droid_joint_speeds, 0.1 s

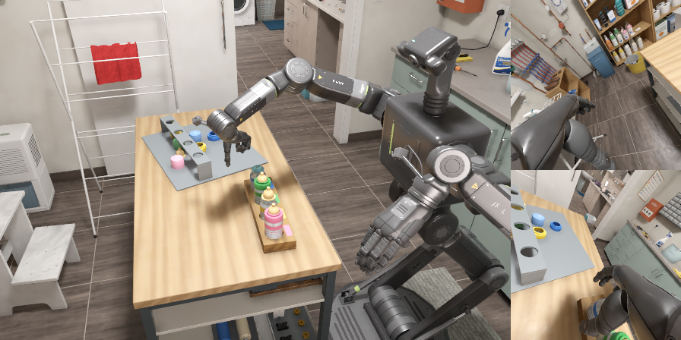R joints 115 17 -135 58 -70 107 -24, 546 -294 166, 1 -8 -100, -62 -78 6, 75, tips 15 2 125, 24 92 125, 6 91 125, -10 40 66, -21 39 60. L joints 95 88 -52 126 85 -99 48, 350 397 316, 0 0 -100, -97 -25 0, 96, tips 15 12 123, 21 -106 124, 4 -106 125, -13 -107 122, -28 -104 102. Torso joints 275. Base. Camera 738 960 950, -17 -81 -55, -98 22 -2

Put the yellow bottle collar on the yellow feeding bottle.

[-0.13, 0.71, 0.38, 0.30, -1.23, -0.39, -0.88, 0.22, 0.000, 0.000, 0.000, 0.000, 0.000, 0.000, 0.000, 0.000, 0.000, 0.000, 0.000, 0.000, 0.000, 0.000, 0.000, 0.00, -0.01, 0.00, 0.00, 0.00, -0.01, 0.00, 0.00, 0.000, 0.000, 0.000, 0.000, 0.000, 0.000, 0.000, 0.000, 0.000, 0.000, 0.000, 0.000, 0.000, 0.000, 0.000, 0.000, 0.000, 0.000, 0.00]
